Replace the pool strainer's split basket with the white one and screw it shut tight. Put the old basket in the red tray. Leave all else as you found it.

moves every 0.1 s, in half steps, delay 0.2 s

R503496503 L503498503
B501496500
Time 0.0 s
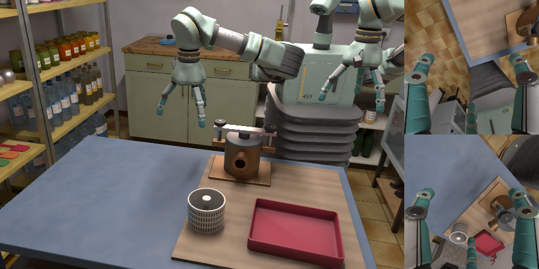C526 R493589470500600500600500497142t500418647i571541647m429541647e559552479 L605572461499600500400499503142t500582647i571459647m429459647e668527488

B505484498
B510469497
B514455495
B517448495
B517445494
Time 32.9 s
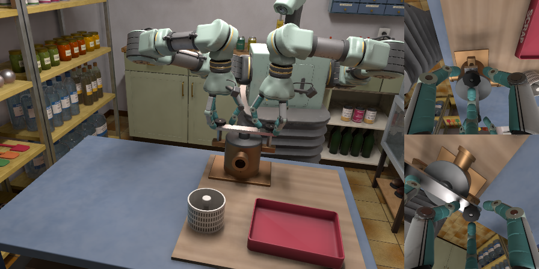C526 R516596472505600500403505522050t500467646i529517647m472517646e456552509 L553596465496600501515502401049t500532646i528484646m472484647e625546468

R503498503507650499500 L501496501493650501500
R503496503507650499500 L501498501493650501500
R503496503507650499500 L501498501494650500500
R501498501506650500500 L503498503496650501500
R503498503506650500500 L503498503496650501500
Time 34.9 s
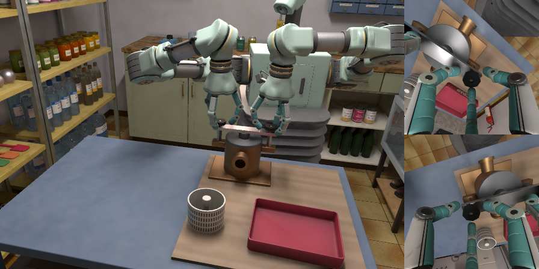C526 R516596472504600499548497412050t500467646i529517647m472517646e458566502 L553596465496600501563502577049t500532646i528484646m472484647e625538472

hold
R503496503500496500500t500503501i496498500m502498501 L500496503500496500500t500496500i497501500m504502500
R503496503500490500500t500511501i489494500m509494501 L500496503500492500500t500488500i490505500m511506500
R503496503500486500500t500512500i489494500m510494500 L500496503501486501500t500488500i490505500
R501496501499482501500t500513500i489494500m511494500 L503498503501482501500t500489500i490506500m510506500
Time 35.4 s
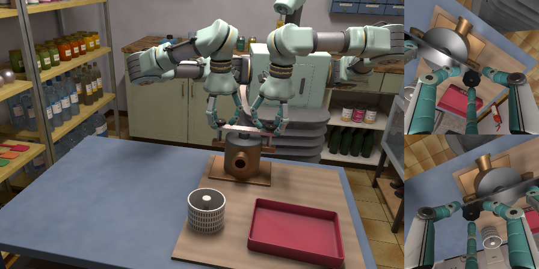C526 R516596472504600499546497411046t500469647i527515647m473516647e458566501 L553596465496600501565502576044t500530647i527485646m474485647e625538472

R501496501497472500500t500504498i497498498m503498498 L503498503501470501500t500496498i496503498m506504497
R503498500497454500500t500512494i487491492m512493493 L503498503500456500500t500488493i487508492m517510490
R503498500496422501500t500520488i477485484m522488485 L501500501503424500500t500481489i478513485m525516483
R501496501494390500500t500524487i474484481m525486483 L501498504504392499500t500485493i483510490m520513488
R501494501493368501500t500523488i474484482m524488485 L501496504506368500500m519513489
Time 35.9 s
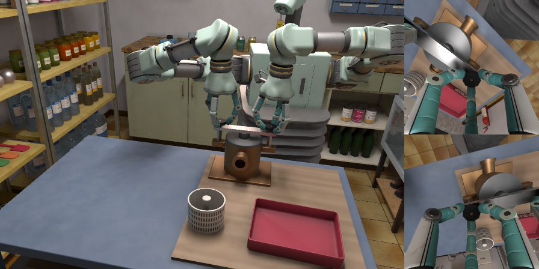C526 R516596472504600500562497422028t500477647i519511646m481510646e457565502 L553596465496600501549501587028t500522646i519489646m481488646e625538472

R501494501493356501500 L501496504506356500500t500484492i483510490m520513488e497512494
R503494500493354501500t500521489i475483483 L501496504506354500500t500482491i480512488m522515486
R501494501493352501500 L501496504506352500500t500480489i478513486m525517483
R501494501492352500500 L501496504506352500500t500479489i477514485m526518482
R501494501492352500500 L501494504506352500500
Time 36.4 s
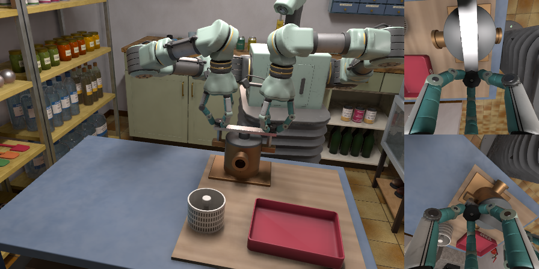C526 R516597472504600500600496498027t500478646i518512646m482509645e457562504 L553596465496600501464498593027t500521646i518489645m481488646e625539471

R501494501492352500500 L501494504507352499500
R501494501493352501500i476482482m525489484 L501494504507352499500e496516493
R503494500493352501500 L501494504507352499500
R503494500492352500500 L501494504506352500500
R501494501492352500500 L501494504506352500500
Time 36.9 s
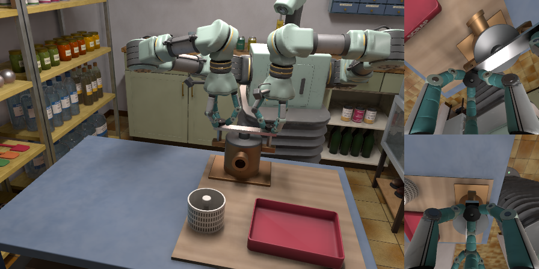C526 R516597472504600500547498589027t500478646i518512645m481510645e456557507 L553596465496600501401496510026t500521646i517489645m481488646e625541470

R501492501492352500500i476481483 L501494504506352500500
R501492501490352501500 L500494503506352500500
R500492500492352500500 L500494503506352500500
R500492500492352500500 L500494503506352500500
R501492499493352501500i477481484m526489484 L500494503506354500500m525519482e495522491
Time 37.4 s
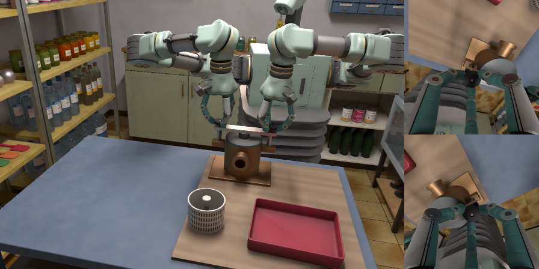C526 R517596472504600500460502591027t500478646i518512645m481510645e456554508 L553596465496600501431498428026t500521646i517489645m481488646e625543469

R501492499492352500500 L500494503506354500500
R501492499492352500500 L500494503506352500500
R501492499492352500500 L500494503506352500500i478515486
R501492499492352500500 L500494503506352500500
R501492499492352500500 L500494503506352500500
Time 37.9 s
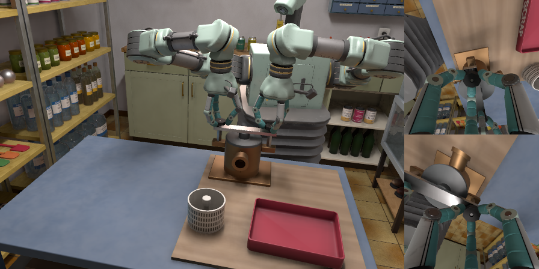C526 R516596472504600500401504515027t500478646i518512645m481510645e456552509 L553596465496600501523502403026t500522646i517489645m481489646e625547468

R501492499492352500500 L501494501506352500500
R503492500492352500500m526491485 L501494501506352500500
R504492499493352501500 L501494501506352500500e493532490
R504492499493352501500 L501494501506352500500
R504492499493358501500 L501494501504360502500
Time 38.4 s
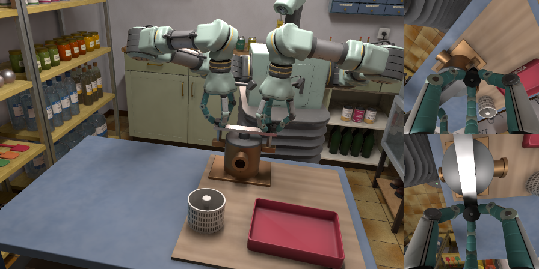C526 R516596472504600499434502425027t500478646i519511645m482510645e456550511 L553596465497600501594504467027t500522646i517490645m481489646e624550467

R504492499494396500500 L503494503504396502500i479514487
hold
R504492502497476500500
Rm524490486
hold
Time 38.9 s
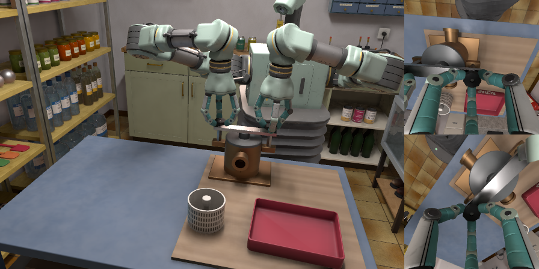C526 R516596472504600500502500400027t500478646i519510645m483510644e457548511 L553596465496600501592503540027t500522646i517489645m481489646e623555465

hold
R504494502500504500500t500512495i487490493m513495494 L503494503499502501500t500488495i489508494m514510492
R504494502500508500500t500499500i499500500m501500500 L503494503499506501500t500501500i499500500m501500500
R504494502500522500500t500499500i501501500m499501500 L503494503499520501500t500502500i501499500m499499500
R504494502501540499500t500498500i502501500m498501500 L503496503499540501500t500502500i502499500m498499500
R504494502503576500500t500497500i503501500m498502500 L503498503497576500500t500503500i503499500m498499500
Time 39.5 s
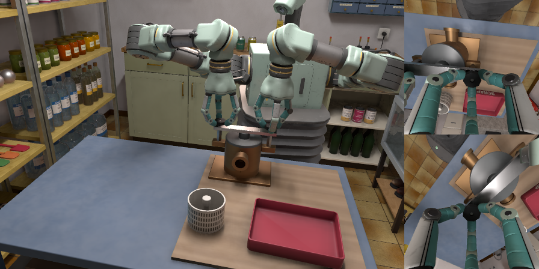C526 R516596472504600499503499400029t500476646i520511646m482510645e457548511 L553596465496600501592503540028t500523646i518489645m480489646e623555465

R503496500504610499500t500493500i506504500m493504500 L504498502494610500500t500507500i508497500m494496500
R503498500506634500500i506504500m493504501 L503498500493634501500i508497501m494496500
R501498501507646499500m494503501e499508496 L501498501493644501500i506497501
R503498503507648499500m496502501 L501498501494648503500t500502501
R503496503506650497500t500499500 L503498503494648500500t500501500i502499500
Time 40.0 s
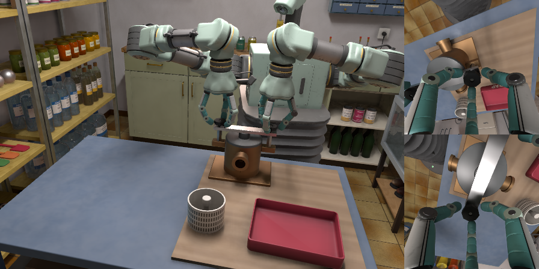C526 R516596472504600499454501411044t500469647i526514646m476514646e457549510 L553596465496600501599504490043t500530646i525486646m474485647e624552466

R503496503504650499500 L503496503494650500500t500501500
R503498503506650500500 L503496503493650501500
R503498503507648499500 L503496503493650501500
R503498503507648499500 L503498503494650503500e501490504
R503496503507648499500i500501500 L503498503493648501500
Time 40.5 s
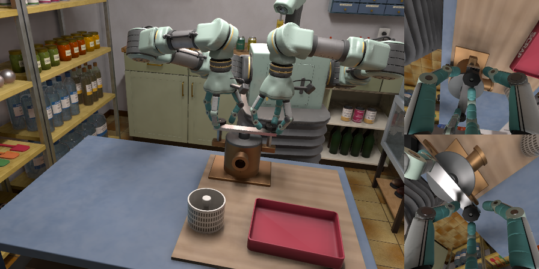C526 R516596472504600499400504492049t500467647i528516646m472516646e456551510 L553596465496600501544503410049t500533646i528484646m472484647e624547468

R501498501507650499500 L503498503494648500500
R501496501507650499500 L501498501493650501500
R503498503506650500500 L503496503493650501500
R503496503506650500500 L503498503494650503500
R503498503506650500500 L503498503496650501500
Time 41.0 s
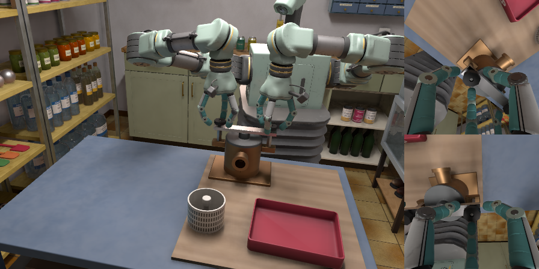C526 R516596472505600499441503580049t500467647i528516646m472516646e456554508 L553596465496600501448498415049t500533646i528484646m472484647e625544469

R503498503507650499500 L503498503494650500500
R503498503507650499500 L501498501493650501500e496496501
R503498503507648499500 L503496503493648501500
R501496501507648499500 L503498503494648503500
R503496503507648499500 L504498502494648503500
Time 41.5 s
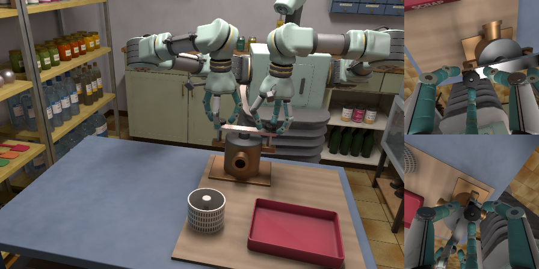C526 R516596472504600499537499593049t500467647i528516646m472516646e456557507 L553596465496600501400496500049t500533646i528484646m472484647e625541470

R503496503506650500500 L503498503494650503500
R503498503506650500500 L501498501493650501500
R503498503506650500500 L501496501493650501500
R501498501506650497500e503518492 L501496501493650501500
R501498501506650497500 L503496503494650500500
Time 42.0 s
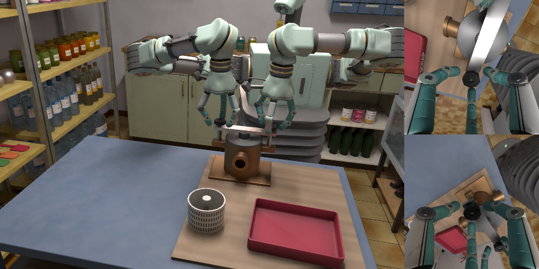C526 R516596472504600499598496518049t500467647i528516646m472516646e457561504 L553596465495600501447497585049t500533646i528484646m472484647e625539471

R501498501507650499500 L503498503494650500500
R503498503507642499500 L503498503494642500500
R503496503504604499500 L501498501496604501500
R504496502503560500500
L503498503499524501500
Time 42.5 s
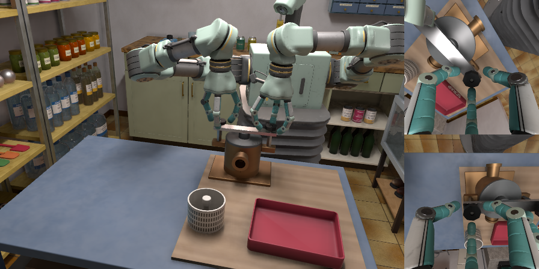C526 R516596472504600499567496426049t500467647i528516646m472516646e457564503 L553596465496600501544501590049t500533646i528484646m472484647e625538472

R503498503
hold
hold
R503498503500494500500t500508500i494496500m507496500 L503498503500494500500t500492500i493504500m507504500
R503498503499490499500t500512500i491494500m510494500 L503498503500490500500t500489500i490506500m511506500
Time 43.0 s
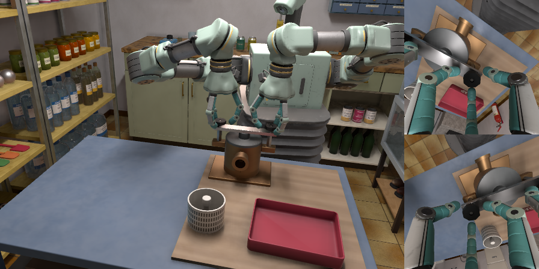C526 R516596472504600499546497411049t500467647i528516646m472516646e458565502 L553596465495600501566502575049t500533646i528484646m472484647e625537472

R503498503499486499500t500512500i491494500m510494500 L503498503500486500500t500488500i490506500m511506500
R503498503497482500500t500508500i490494500m509495500 L503498503500482500500t500492500i493504500
R501498501499472501500t500499499i501501500m504497500 L501496501501472499500t500494497i493504496m508505495
R503500500499456501500t500510496i490494495m510494495 L501498501503456500500t500488494i484509491m517511490
R503500500499422501500t500519491i479487488m521488487 L501498501503422500500t500485492i480511488m521513487e497512494
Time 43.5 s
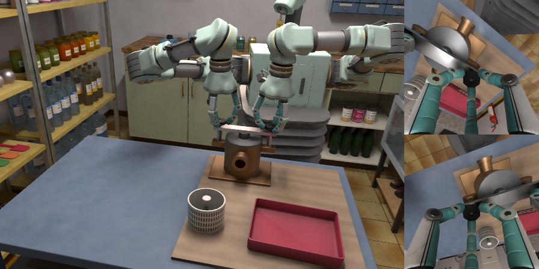C526 R516596472505600499552496415030t500477648i520512648m481511648e457566502 L553596465496600501560502580029t500522647i520489647m480488648e625537472

R501498501496392501500t500520491i478486487m521488486 L503496503503392500500m520512489
R503496503493368501500 L503494503504368499500i481509490
R503496503493358501500t500518492i480487489m518488489 L503494503506358500500
R503496503493354501500t500520491i477486487m520486487 L503494503506352500500t500484492i478510488m522514487
R501496501493352501500t500522489i475484484m523484484 L503494503506352500500t500481490i476512486m524516484
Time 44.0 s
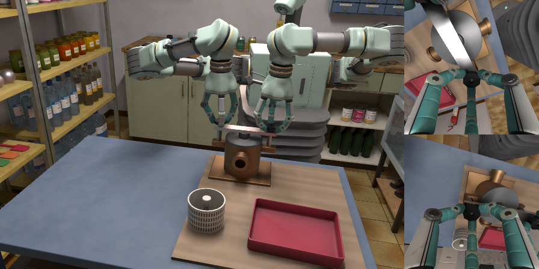C526 R516596472504600500592496460027t500478646i520512646m484511646e457563503 L553596465496600501503499600027t500521646i519490646m481488646e625539471

R501494501493352501500t500524488i472482482m525483482 L503494503506352500500t500479489i473513484m527517482
R501494501492352500500 L503494503506352500500i473513483
R501494501492352500500i473482482 L503494503506352500500m526517482
R501494501492352500500i473481482m525482482 L503492503507352499500i473512484e499514493
R501494501493352501500 L503492503507352499500
